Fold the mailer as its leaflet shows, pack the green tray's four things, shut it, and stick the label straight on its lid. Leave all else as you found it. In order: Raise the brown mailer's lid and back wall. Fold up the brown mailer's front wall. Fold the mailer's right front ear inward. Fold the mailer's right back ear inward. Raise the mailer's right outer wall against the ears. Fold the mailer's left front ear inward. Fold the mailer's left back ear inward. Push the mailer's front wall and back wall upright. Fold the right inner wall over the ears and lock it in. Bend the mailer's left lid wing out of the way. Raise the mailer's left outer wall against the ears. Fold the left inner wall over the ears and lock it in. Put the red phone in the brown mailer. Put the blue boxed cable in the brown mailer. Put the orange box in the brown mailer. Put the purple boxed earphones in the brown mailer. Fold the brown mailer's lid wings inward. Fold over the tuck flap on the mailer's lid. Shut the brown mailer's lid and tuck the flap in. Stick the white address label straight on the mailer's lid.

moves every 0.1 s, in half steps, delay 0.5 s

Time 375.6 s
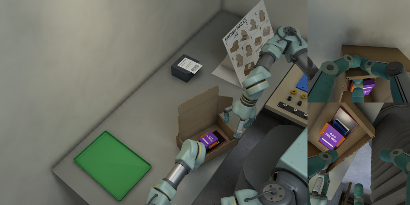C551 R567757417484598490571505430076t500454646i540523646m460523647e617696479 L522783398505593537404493529004t500509644i508502645m489492646e484729315

R476516536501490502500 L502502504
R481504538501488502500 L502502506
R485498537501484502500 L501502508
R486498534500482500500 L501502508
R487498531500482500500i501496501 L500502511
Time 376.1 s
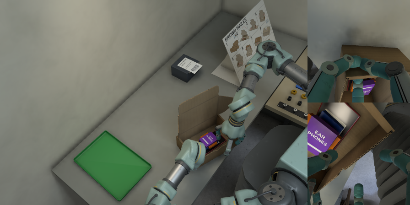C551 R559777411489599492570502428076t500454646i540523646m460523647e604709474 L522783398505593537404493529004t500509644i508502645m489492646e484729316

R487498531500482500500 L499502509
R487498530501482502500i501495500 L499502509
R488498529501482502500i501494500 L501502508
R489498524501484502500i501493500 L501502508
R494492522501488502500 Lm529518477
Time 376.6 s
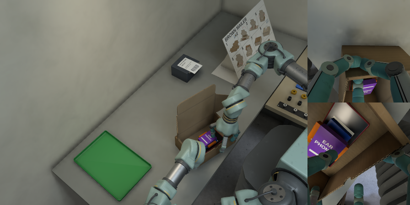C551 R555780418489599491575502434077t500454646i539526646m460523647e607709475 L522783399505593537404493529004t500508644i507502645m488492646e484729316

R508458518500492500500i501493500 L502502504
R524420520499494503500t500497501i503495500m498501500
R534388529497494508500t500497500i504497499
R540378544493492514500i503499499
R538380560490490517500t500499500i500503500
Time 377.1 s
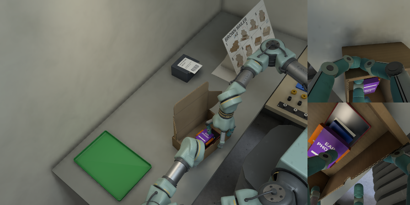C551 R553780423491599490582502444077t500454646i540526647m460523647e608708476 L521783400504593537404493528004t500508644i507501645m487492646e484729318

R535382572488488518500i499504500
R530386581489488520500
R523388584489488520500
R513396588489488520500i500501500
R504404592489488520500
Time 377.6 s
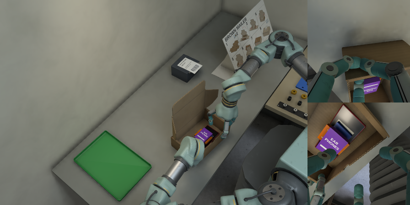C551 R556766428488599488585504448080t500451646i544520646m458524647e617699480 L521783401504593537404493528004t500508644i506501645m486492646e484729319

R491412597488496527500
R481424599486506534500
R468438598485514541500e554522505
R457456592485516541500
R444482578489512531500
